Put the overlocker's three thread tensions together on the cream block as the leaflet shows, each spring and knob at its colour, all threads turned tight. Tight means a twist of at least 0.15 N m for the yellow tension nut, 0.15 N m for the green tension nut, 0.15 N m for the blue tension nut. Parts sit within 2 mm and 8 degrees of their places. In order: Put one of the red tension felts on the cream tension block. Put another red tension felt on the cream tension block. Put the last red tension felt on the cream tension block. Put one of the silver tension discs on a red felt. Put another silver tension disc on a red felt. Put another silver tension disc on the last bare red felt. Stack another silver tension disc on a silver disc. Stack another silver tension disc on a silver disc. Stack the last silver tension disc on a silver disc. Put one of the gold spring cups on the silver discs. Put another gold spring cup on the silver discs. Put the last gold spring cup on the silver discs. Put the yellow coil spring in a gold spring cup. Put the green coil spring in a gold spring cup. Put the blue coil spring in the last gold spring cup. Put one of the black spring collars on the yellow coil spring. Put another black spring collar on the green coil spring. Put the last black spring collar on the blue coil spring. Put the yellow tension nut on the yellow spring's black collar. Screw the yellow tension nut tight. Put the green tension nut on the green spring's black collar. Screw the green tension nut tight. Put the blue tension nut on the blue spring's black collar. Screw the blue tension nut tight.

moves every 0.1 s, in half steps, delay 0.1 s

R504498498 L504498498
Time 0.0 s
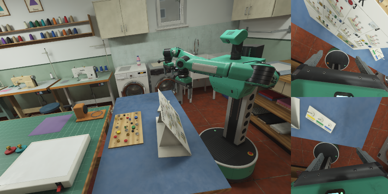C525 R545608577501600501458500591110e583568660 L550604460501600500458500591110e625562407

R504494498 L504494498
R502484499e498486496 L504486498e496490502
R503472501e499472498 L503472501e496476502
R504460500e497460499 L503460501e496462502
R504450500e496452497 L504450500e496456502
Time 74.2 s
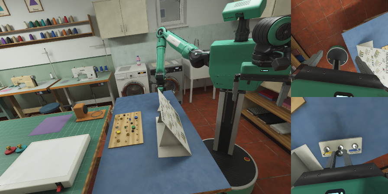C525 R522650539500600500527500596024e539514583 L584564353501600501414500551110e676522352

hold
hold
R504502500
R505508502
R504514503
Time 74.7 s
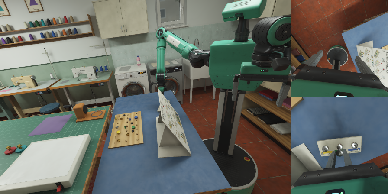C525 R522651539500600501527499596024e538515583 L584564353501600501414500551110e676522352

R503516501
R502518499
R503520501
R503532501
R502540499
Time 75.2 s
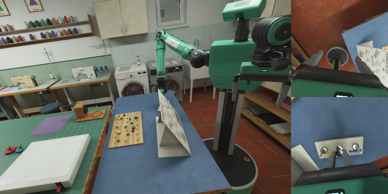C525 R523656539500600501527499596024e534521584 L584564353501600501414500551110e676522352

R500534500
R503520501500502500500
R503508501
hold
hold
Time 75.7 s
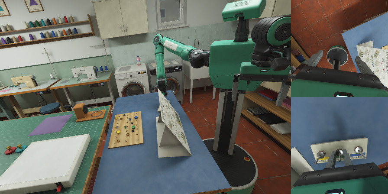C525 R523662539500600501527499596024e531526583 L584564353501600501414500551110e676522352

hold
R503498501500500500510
hold
hold
hold
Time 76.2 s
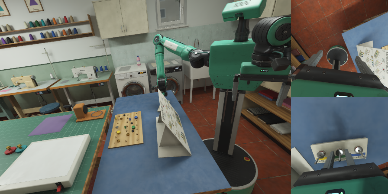C525 R523663539501600501527499596034e531526583 L584564353501600501414500551110e676522352

R503496501
R503482501
R503464501
R503446501e530454501
R499438498e532448497
R475446490e517458489
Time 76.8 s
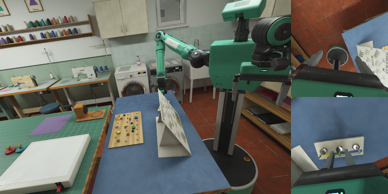C525 R522653539500600501527499596034e537517583 L584564353501600501414500551110e676522352

R443464477e491482482
R411484463e464514483
R390500453e446540483
R382508446e439556482
R387510441e438564480
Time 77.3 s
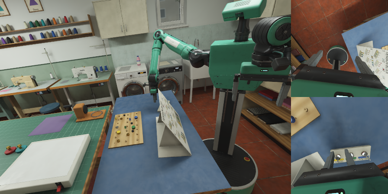C525 R499650529501600501528499596034e528521579 L583565353501600501414500551110e676522352

R390508435e438568476
R391508432e437572469
R390510431e439576464
R389510429e437582456
R393510427e441584451
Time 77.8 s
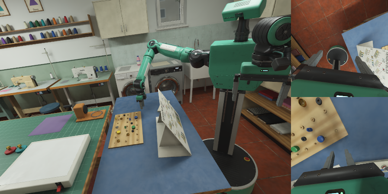C525 R466653508501600501527499596034e512540571 L584564353501600501414500551110e676522352

R394510424
R396510425
R396508425
R397510422
R399512422
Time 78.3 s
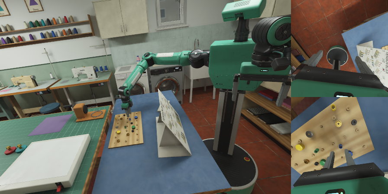C525 R441656490501600500528499596034e499562553 L584564353501600501414500551110e676522352

R407512429
R417514435
R442518453
R464522469
R483514489
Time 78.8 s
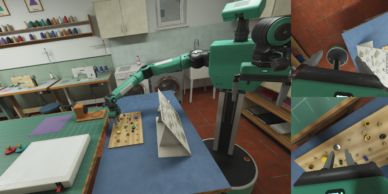C525 R423662474502600500527499596034e493579530 L584565353501600501414500551110e676522352

R495504498
hold
hold
R501510502
R499522503
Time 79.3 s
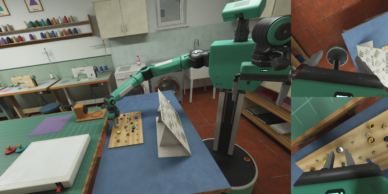C525 R422663474500600501527499596034e493580529 L584564353501600501414500551110e676522352

R501524502
R503518501
R503508501
hold
hold
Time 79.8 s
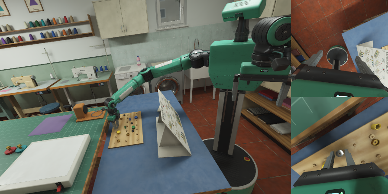C525 R422668474500600501527499596034e493582527 L584564353501600501414500551110e676522352

hold
R503498501500500500466
hold
hold
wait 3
R503478501
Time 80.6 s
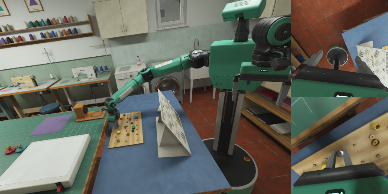C525 R421668474500600501527499596024e493582527 L584564353501600501414500551110e676522352

R506458504e499478512
R525448518e503464541
R552454536e512456571
R580466560e523442596
R598476573
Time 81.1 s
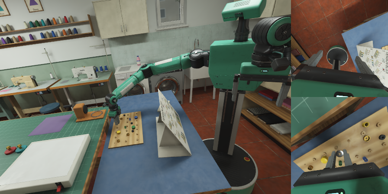C525 R428659479500600501527499596024e495571542 L584565353501600501414500551110e676522352

R608484579
R610486578
R609486577
R608486579
R609488581e550422558
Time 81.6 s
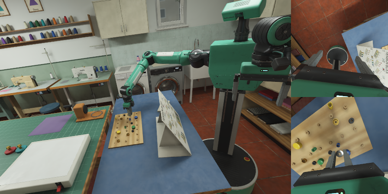C525 R455655500500600501527499596024e506548564 L584564353501600501414500551110e676522352

R608488579
R610486578
R611486580
R608488579
R608488579e559434528
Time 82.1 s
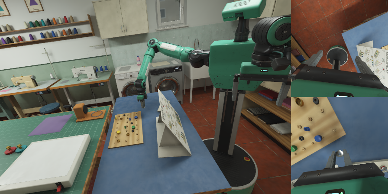C525 R483652520500600500527500596024e521527575 L584564353501600501414500551110e676522352

R608488579e562438524
R608486579e562440520
R608488579e558442513
R605490577e557448511
R598494573e555458510
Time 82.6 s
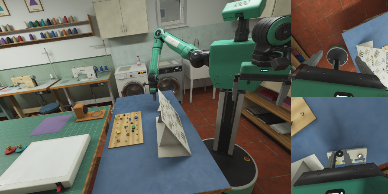C525 R510649541500600500527500596024e538511581 L584564353501600501414500551110e676522352

R587496563e548470511
R567506547
R545516531
R522514516
hold
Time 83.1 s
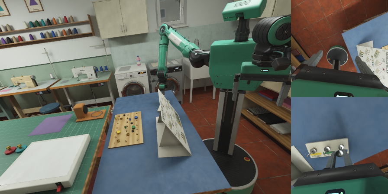C525 R527650554500600500527500596024e546509584 L584564353501600501414500551110e676522352

hold
R504498500
hold
hold
hold
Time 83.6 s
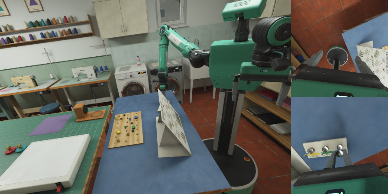C525 R527650554501600501527499596024e546509584 L584564353501600501414500551110e676522352

hold
R501498502
R501500502
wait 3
R503500501
R504504500
